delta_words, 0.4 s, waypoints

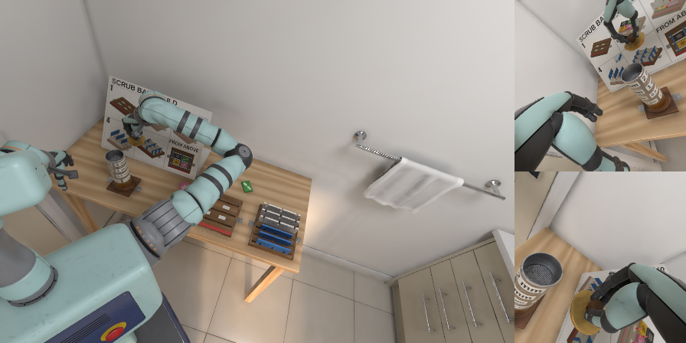R -278 678 622, 0 100 0, -86 0 51, 12, tips 13 27 104, 18 51 105, 3 53 105. L -398 658 418, -1 100 0, 27 0 -96, 70, tips 12 2 104, 18 -81 105, 3 -81 105. Base. Camera 893, 18 77 62, 97 -23 0

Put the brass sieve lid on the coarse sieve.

R left 47 up 25 near 61 tipaway 0 close 12t501516494i500490497m500494498 L right 0 close 1t500499500i500500500m500501500 B500500500
